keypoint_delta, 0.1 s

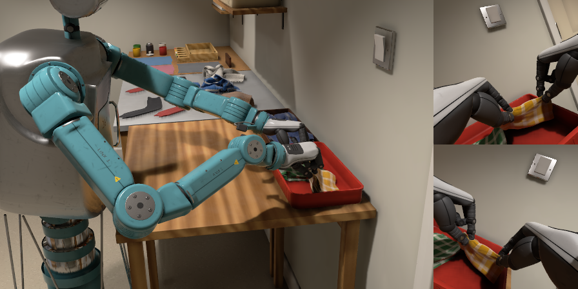R 220 513 1096, 40 81 42, 89 -46 4, 0, tips 15 38 126, 18 52 126, 7 45 64. L 216 511 1186, 44 81 -39, -89 46 -4, 0, tips 12 -37 125, 17 -51 126, 7 -45 64. Base. Camera 603, -1 37 93, 100 3 0

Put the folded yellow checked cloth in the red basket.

R496505498495502501495503501t501512497i501491497m500499500 L495504499496502501497503501t504490497i502510496m500500500 B500500500
